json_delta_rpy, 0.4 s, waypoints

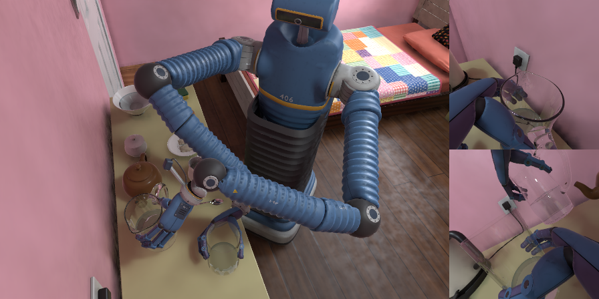R 799 83 65, 84 48 -24, 50 -87 0, 90, tips 15 -7 143, 23 96 142, 6 98 142, -11 99 137. L 860 -129 196, 10 -76 -65, -92 -31 22, 95, tips 5 9 143, 24 -99 142, 6 -104 142, -10 -105 137. Camera 1159 284 987, -59 -33 -74, -49 87 0

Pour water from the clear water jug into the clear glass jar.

{"right": {"position": {"x": -0.3, "y": -0.2, "z": -0.1}, "rotation": {"roll": 0.2, "pitch": 0.0, "yaw": 0.0}, "grip": 0.64, "thumb": {"thumb_x": 0.4, "thumb_y": 38.0, "thumb_z": -1.0}, "index": {"index_x": -1.9, "index_y": -28.7, "index_z": -2.1}, "middle": {"middle_x": -0.4, "middle_y": -16.9, "middle_z": -1.2}, "ring": {"ring_x": 0.4, "ring_y": -9.0, "ring_z": 0.1}}, "left": {"position": {"x": 42.2, "y": 1.0, "z": -27.0}, "rotation": {"roll": 1.7, "pitch": -7.4, "yaw": -10.4}, "grip": 0.69, "thumb": {"thumb_x": 8.2, "thumb_y": -39.9, "thumb_z": 1.0}, "index": {"index_x": -2.4, "index_y": 32.7, "index_z": -3.2}, "middle": {"middle_x": 0.0, "middle_y": 21.1, "middle_z": -2.0}, "ring": {"ring_x": 0.0, "ring_y": 5.1, "ring_z": 0.0}}}
